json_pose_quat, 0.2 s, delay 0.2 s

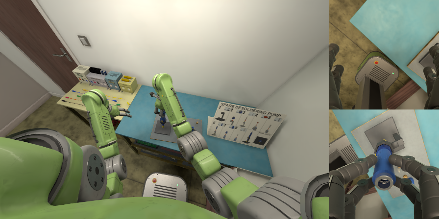R 498 84 253, 0 0 -100, 90 -44 0, 15, tips 19 -17 146, 18 14 146, -18 15 146, -18 -15 146. L 416 361 232, 18 -2 -98, 60 -79 13, 126, tips 18 74 147, 18 -74 147, -18 -74 147, -18 74 147. Base. Camera 105 13 851, 57 9 -82, 15 -99 0
{"right": {"position": [0.498, 0.084, 0.253], "rotation": [0.000, -0.849, -0.529, 0.001], "gripper": 0.015, "thumb": [0.019, -0.017, 0.146], "index": [0.018, 0.014, 0.146], "middle": [-0.018, 0.015, 0.146], "ring": [-0.018, -0.015, 0.146]}, "left": {"position": [0.416, 0.361, 0.232], "rotation": [0.040, 0.943, 0.320, 0.081], "gripper": 0.126, "thumb": [0.018, 0.074, 0.147], "index": [0.018, -0.074, 0.147], "middle": [-0.018, -0.074, 0.147], "ring": [-0.018, 0.074, 0.147]}, "base": [0.000, 0.000, 0.000]}

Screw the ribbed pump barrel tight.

{"right": {"position": [0.499, 0.085, 0.252], "rotation": [0.001, -0.847, -0.531, 0.001], "gripper": 0.025, "thumb": [0.018, -0.021, 0.147], "index": [0.018, 0.020, 0.146], "middle": [-0.018, 0.021, 0.147], "ring": [-0.018, -0.020, 0.146]}, "left": {"rotation": [0.040, 0.943, 0.320, 0.082]}}
